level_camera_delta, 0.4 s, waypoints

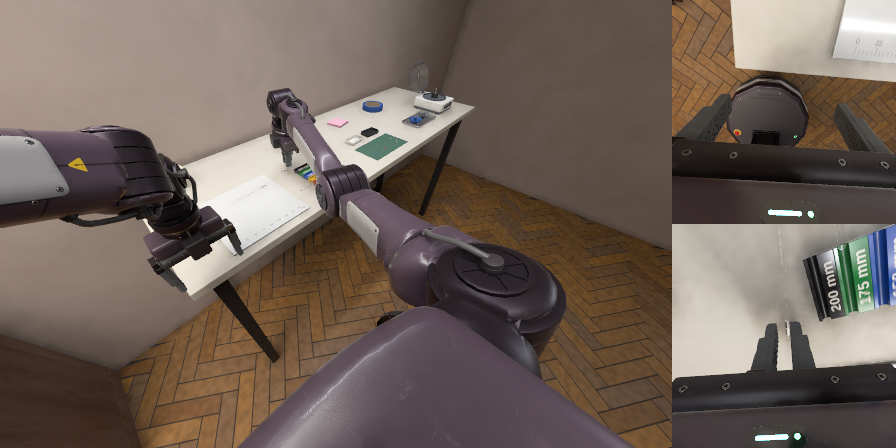R -173 420 712, -11 98 19, 50 22 -84, 13. L -255 392 256, 0 100 0, 70 0 72, 110. Camera 459, 0 72 69, 100 0 0

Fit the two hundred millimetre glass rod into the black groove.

R500524504500500500500 L500500500
